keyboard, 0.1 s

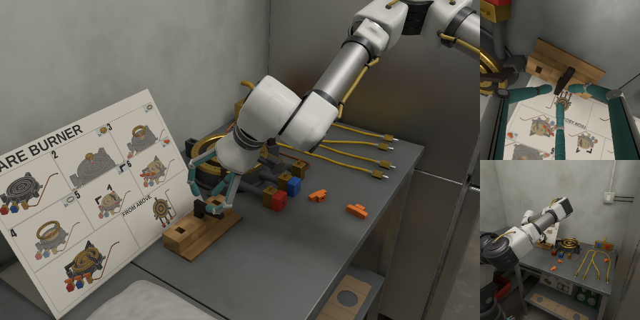R -69 563 751, -40 86 30, -65 -3 -76, 32, tips 0 -23 200, 19 12 200, -19 12 199. Base. Camera 1489, 0 53 85, 100 0 0

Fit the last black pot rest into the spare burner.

> f1 w1
